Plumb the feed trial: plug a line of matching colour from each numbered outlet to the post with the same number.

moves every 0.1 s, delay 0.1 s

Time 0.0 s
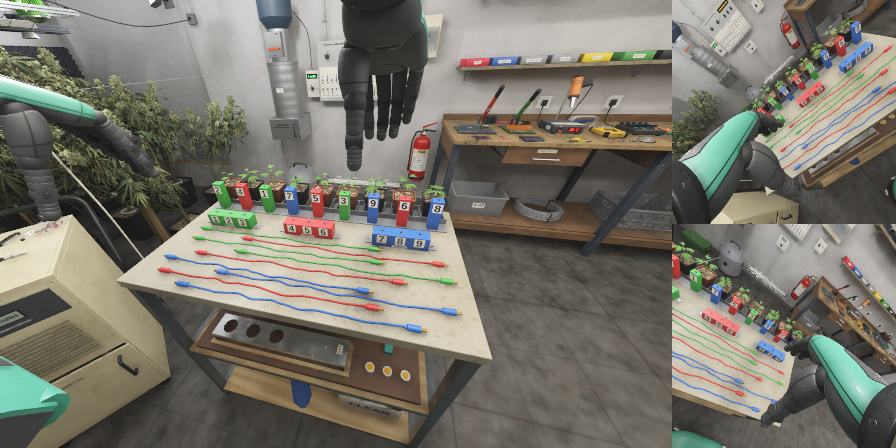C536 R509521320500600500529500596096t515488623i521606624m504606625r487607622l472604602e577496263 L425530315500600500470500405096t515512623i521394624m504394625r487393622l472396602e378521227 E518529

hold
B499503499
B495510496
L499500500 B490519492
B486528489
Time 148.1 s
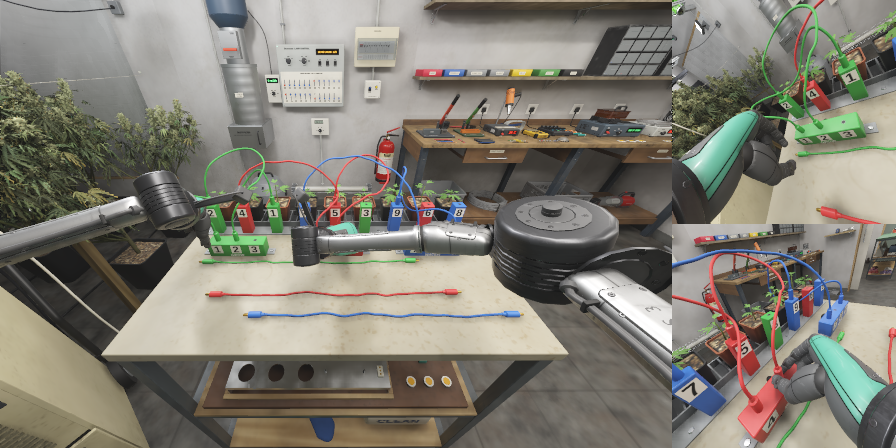C535 R499597371479570568594495534000t521540622i516561626m507545563r490543556l478542551e560543298 L425581350485597516545522414012t515473624i515434625m507456574r490460566l478461560e382543260 E500528

R496512503
hold
R496511501
hold
hold
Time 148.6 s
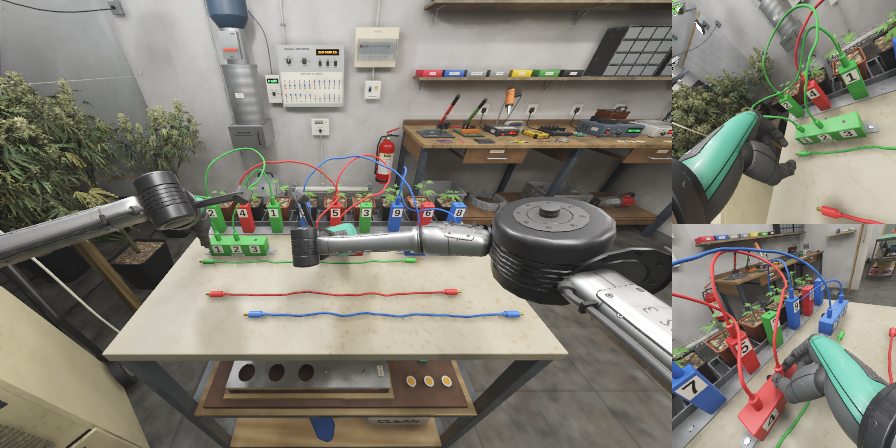C535 R499598371479570568594495535000t522542622i515562626m507545563r490543556l478542551e559543299 L425581350485597516545522414012t515473624i515434625m507456574r490460566l478461560e382543260 E500528

hold
R494509500
R493508500
R492509500
R493511500
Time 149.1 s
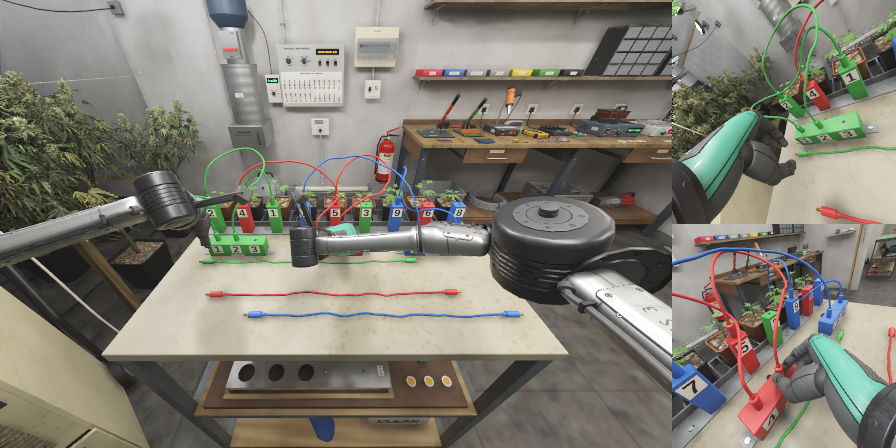C535 R499598371479570568594495534000t522542621i515563626m507545563r490543556l478542551e559543298 L425581349485597516545521414012t515473624i515434625m507456574r490460566l478461560e382543260 E500528

R492513499
R492513498
R493513500
R496512503t498525486i509455476
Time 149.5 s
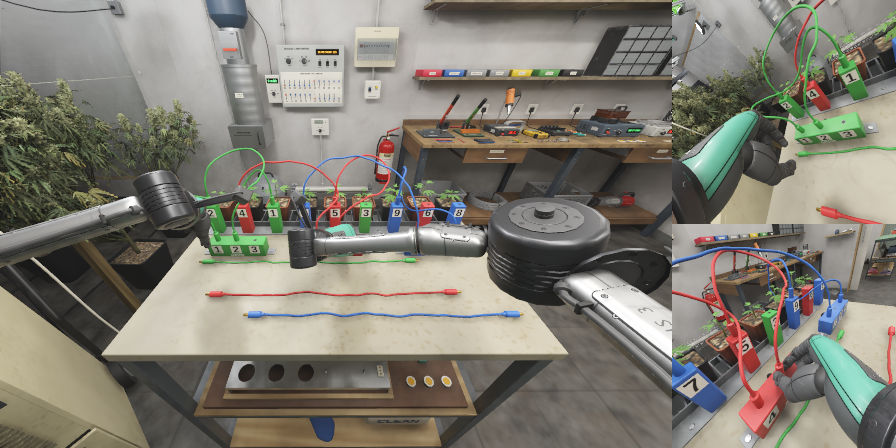C535 R498598371479570569594494534000t522545620i515565627m507545563r490543556l478542551e558544298 L425581350485597516545522414012t515473624i515434625m507456574r490460566l478461560e382543260 E500528

R496512502
R496511501
R495511500
hold
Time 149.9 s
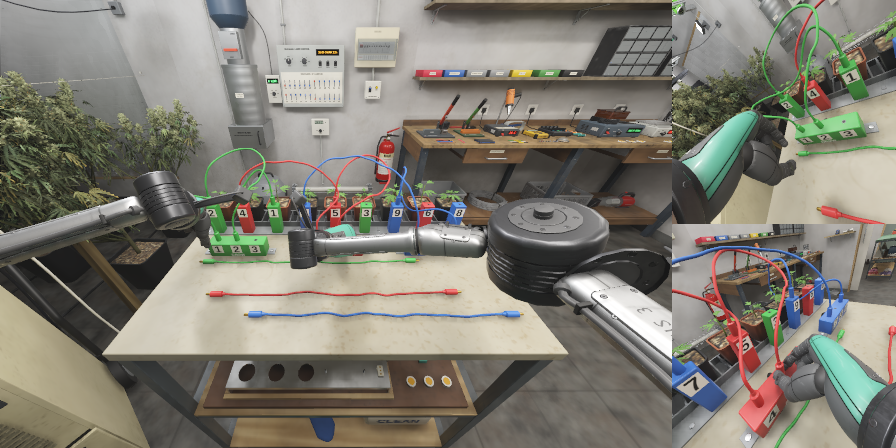C535 R498598371479570569594494534000t523546620i515566627m507545563r490543556l478542551e558544299 L425581350485597516545522414012t515473624i515434625m507456574r490460566l478461560e382543260 E500528

hold
hold
R498505501t498513494i504475492
R500500501t500499500i500499500
R500499501i500501500
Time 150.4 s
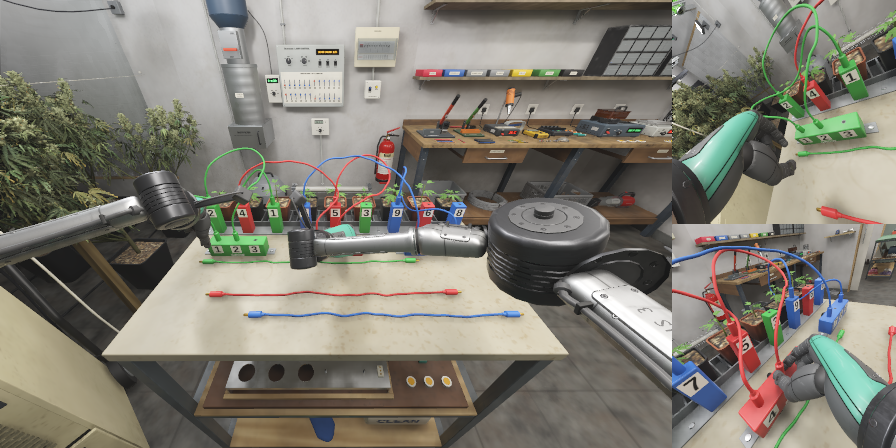C535 R498598371479570568594494535000t523545620i515566627m507545563r490543556l478542551e558544298 L425581349485597516545521414012t515473624i515434625m507456574r490460566l478461560e382543260 E500528

R500499501t500499500i500502500
R504496503499500503500t500499500i500502500
R508493505499500505500
R508494504t500500499
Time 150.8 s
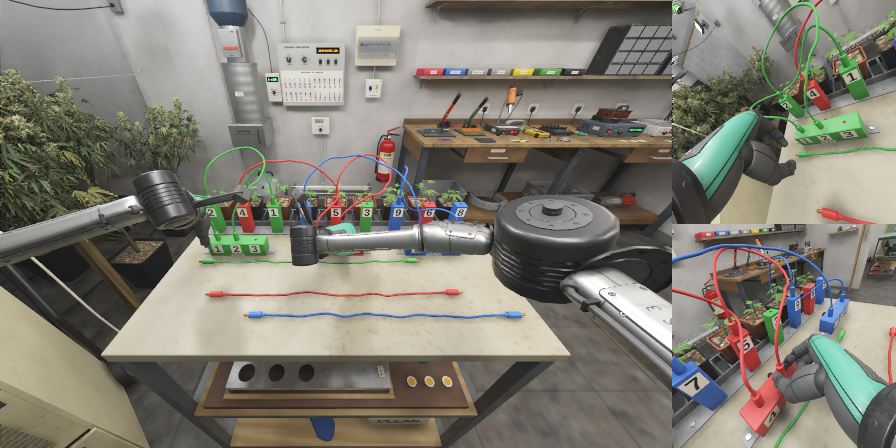C535 R499597370477571567593497535000t523542621i515569627m507545563r490543556l478542551e561543298 L426581349485598516545521414012t515473624i515434625m507456574r490460566l478461560e383543259 E500528

Ri500500499
Rt501506497
hold
Rt494494502i501492499m499499511r500498510l501497508
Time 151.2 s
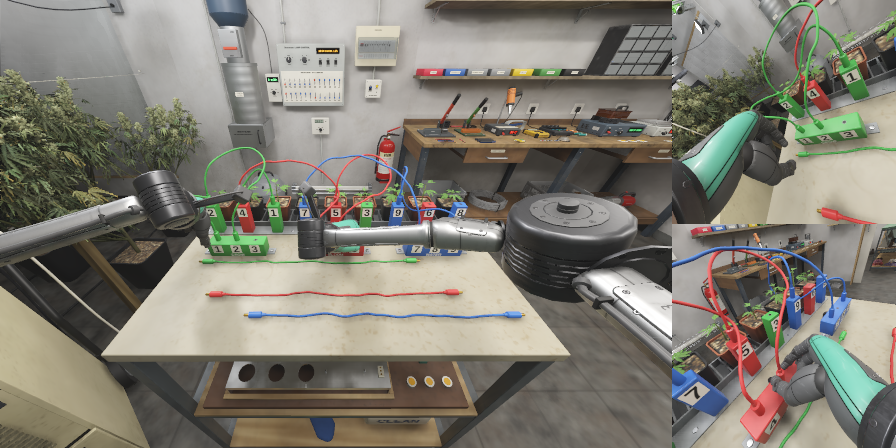C535 R500596371475571566593500536005t522537622i515569626m507545563r490543556l478542551e563542297 L426581349485598516545521414012t515473624i515434625m507456574r490460566l478461560e383543259 E500528

Rt493492503
R503500501i501493499
R501500500i500495500
R500500500i500496500m500500501
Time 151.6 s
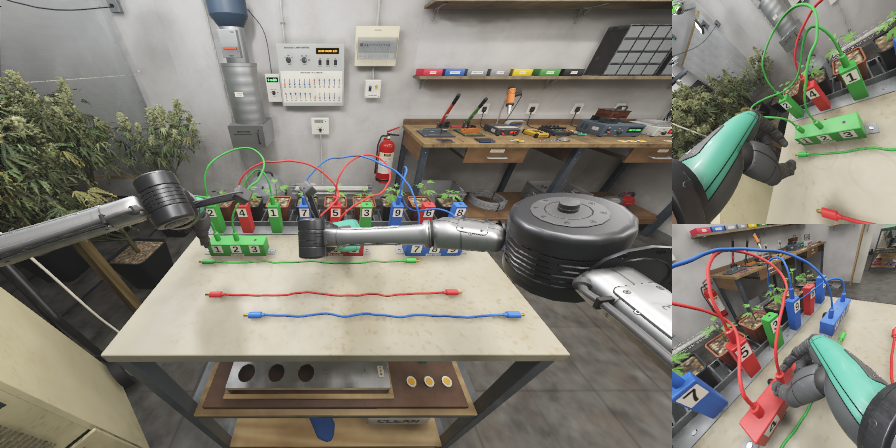C535 R501596372475571566594500535007t516530624i516561625m506543573r490540565l479539559e563542298 L426581349485598516545521414012t515473624i515434625m507456574r490460566l478461560e382543259 E500528

Ri500496500
Ri501495500
Ri500497500
Rt500508498i501494498
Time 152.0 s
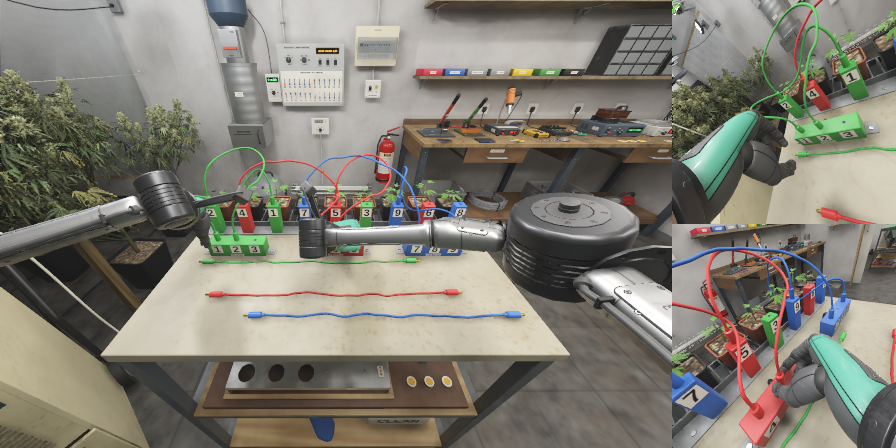C535 R501596372475571566594500535006t515529625i516558626m506543574r490541566l479539559e563542297 L426581349485598516545521414012t515473624i515434625m507456574r490460566l478461560e383543259 E500528

Rt502518494i503485493m500500497r500500497l500501498
Rt503527490i505476488l501500497
Rt503527489i505475487m500500497r500500497l501500497
Rm500500497r500500497l501501497
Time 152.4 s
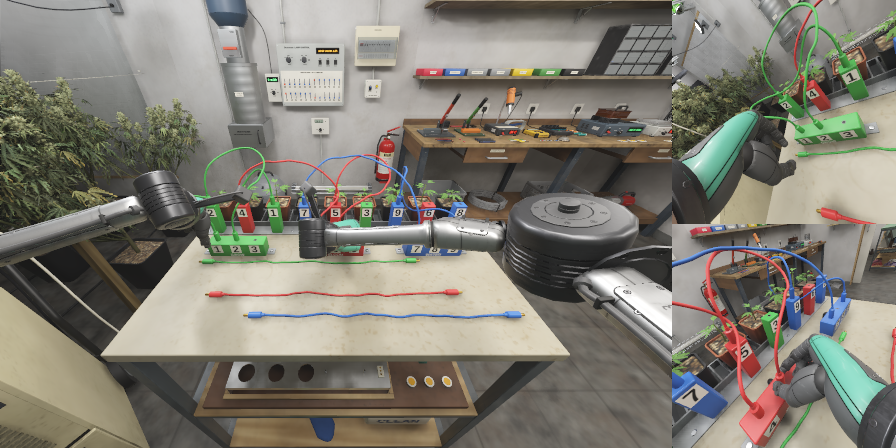C535 R501596372475571566593500535002t515532624i517555625m506544572r490541563l479539558e563542297 L426581349485598516545521413012t515473624i515434625m507456574r490460566l478461560e383543259 E500528

Rt504531487i506471484m500500497l501501498
R499500500t504535483i507467480m500500497r500500497l500500498
R497500501i507466480m500500497r500501497l500500498
R497504501m500500497l500500498
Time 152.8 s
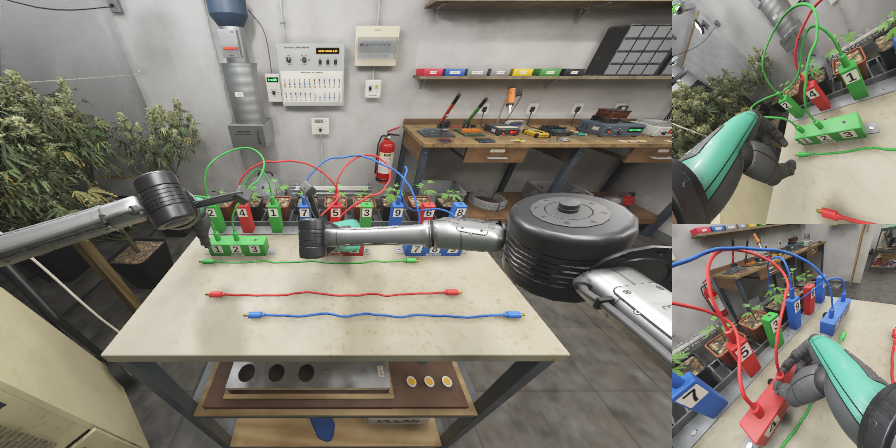C535 R501596372475571566594500535002t515533624i516555625m506544568r490541560l479540555e563542297 L426581349485598516545521414012t515473624i515434625m507456574r490460566l478461560e383543259 E500528

R497508500t505535483i507466479m500500497r500501497l500501498
R497511499
R497513499m500501497r500501498l500501499
R499513501
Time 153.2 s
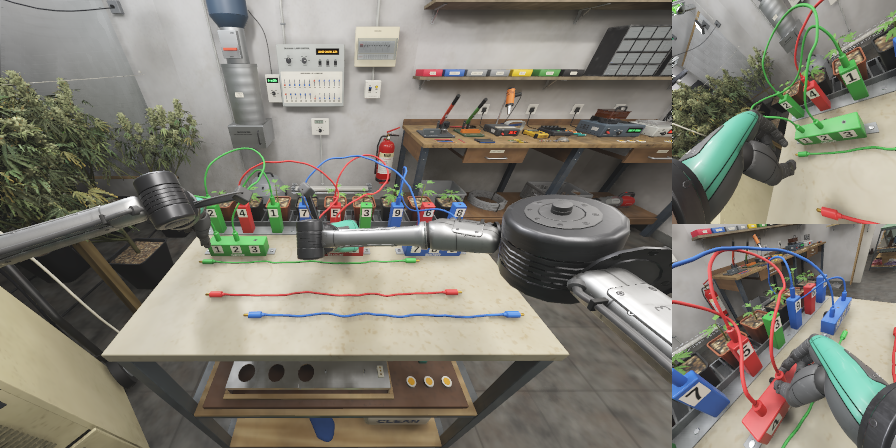C535 R500596373475570567594500535001t514534623i517555625m506544565r490542557l478540552e561543298 L426581349485597516545521414012t515473624i515434625m507456574r490460566l478461560e382543260 E500528

R502512502
R501512501
R500511500
Rr499501499l500501499
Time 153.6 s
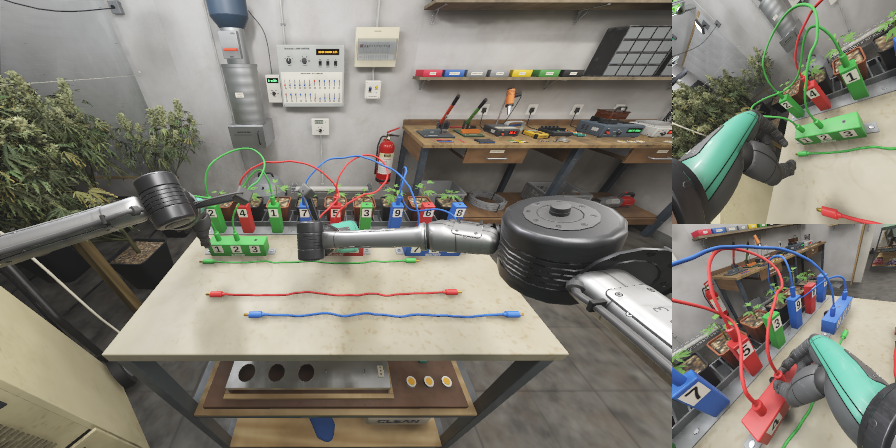C535 R500597373475569567594500535002t516534623i517555625m506545563r490542556l478541552e562543298 L426581350485598516545521414012t515473624i515434625m507456574r490460566l478461560e383543260 E500528

hold
hold
R501509499
R502508498
R502510499498500500500
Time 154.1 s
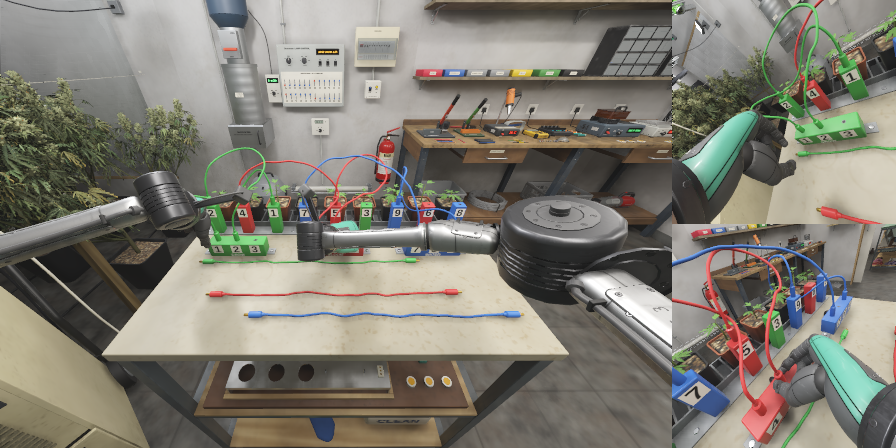C535 R500597373475570567594500535002t516534623i517555625m506545563r489543556l478542551e562543298 L426581349485598516545521414012t515473624i515434625m507456574r490460566l478461560e382543260 E500528

R501512499
R502514500
R502515500
R500512500
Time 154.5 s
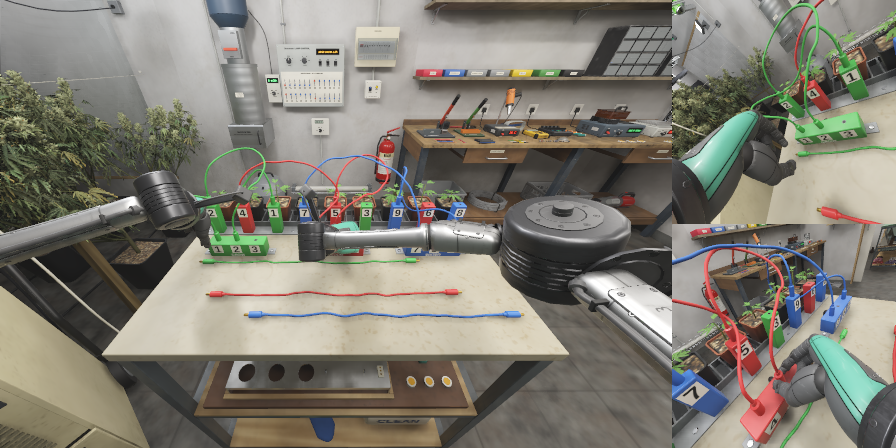C535 R500597372474570567594500535002t516534624i517555625m506545563r489543556l478542551e562543298 L426581349485598516545521414012t515473624i515434625m507456574r490460566l478461560e383543260 E500528

R498511499
hold
R499511500
hold
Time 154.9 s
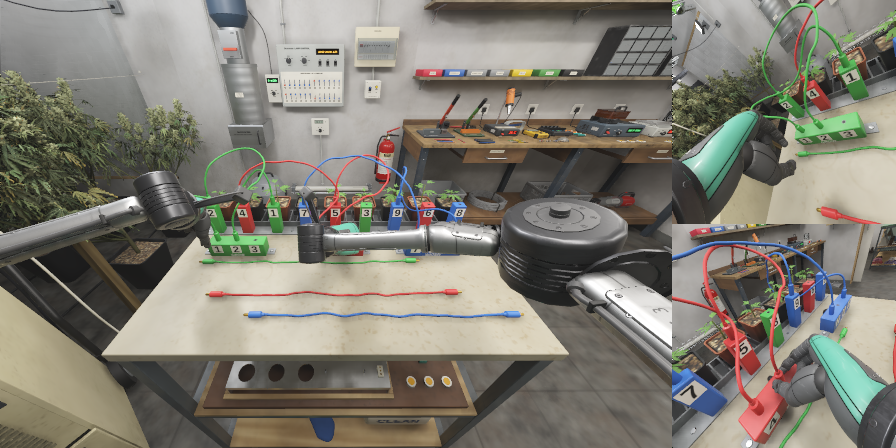C535 R500598372475570567594500535002t517534623i517555625m506545563r489543555l478542551e562544298 L426581349485597516545521414012t515473624i515434625m507456574r490460566l478461560e382543260 E500528

hold
R500505501
R500499501
R500498501
R500498500
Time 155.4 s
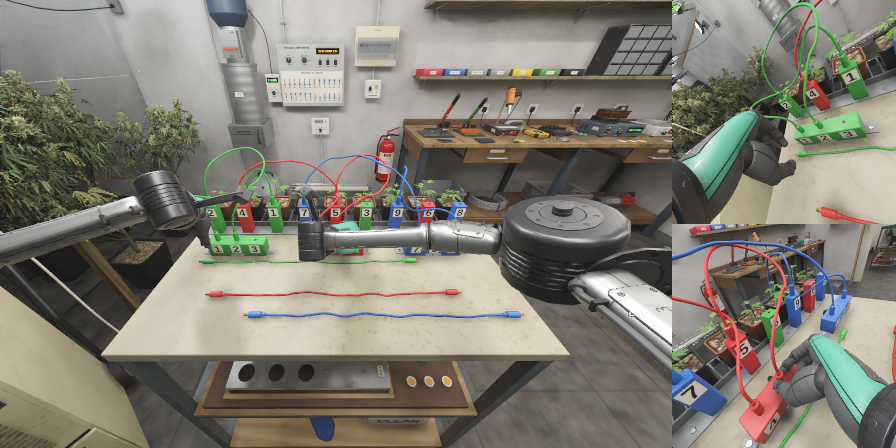C535 R500597372475571566594500535002t516534623i517555625m506545563r489543555l478542551e562543298 L426581349485598516545521413012t515473624i515434625m507456574r490460566l478461560e382543259 E500528

hold
R500498500t505535482
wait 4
R500498499
hold
hold
Rt503519493i503482492 L500501500500503502500
